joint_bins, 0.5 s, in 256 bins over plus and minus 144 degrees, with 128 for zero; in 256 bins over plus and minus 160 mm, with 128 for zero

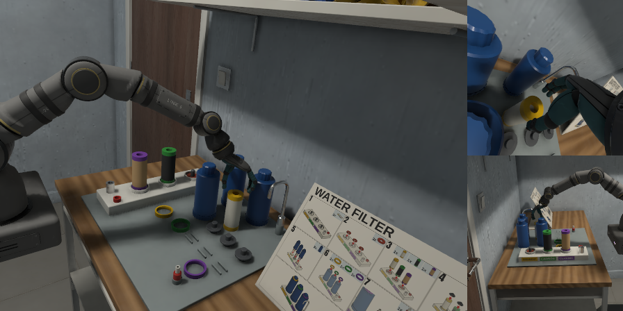R joints 14 46 -3 71 -24 32 42, 633 -194 157, 0 0 -100, 76 -64 -1, 62, tips 13 2 105, 20 77 105, 6 77 105. Torso joints 573. Base. Camera 66 -805 608, 61 69 -39, 78 -62 12

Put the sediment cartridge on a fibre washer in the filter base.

127 130 127 128 128 125 129 195 128 128 128 128 128 128 128 128 128 128 128 128 128
